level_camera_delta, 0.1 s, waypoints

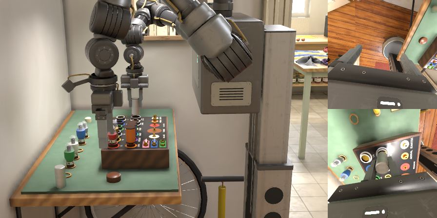R -126 489 1722, 0 100 -1, 100 0 0, 32. L -151 370 1022, 0 100 0, -1 0 100, 110. Base. Camera 644, 0 29 96, 100 2 0

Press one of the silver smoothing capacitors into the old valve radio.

R500512500501500500490 L500500500 B500500500
